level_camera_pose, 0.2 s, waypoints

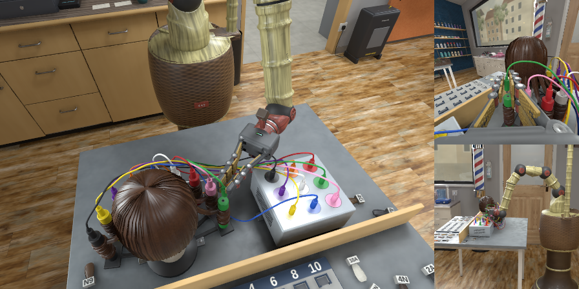R 11 485 325, -56 4 -83, -83 1 56, 12. Base. Camera 674, -2 74 68, 100 2 0
R503621331444504417417501556012 B500500500

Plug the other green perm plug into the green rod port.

R502621331444504417417501556000
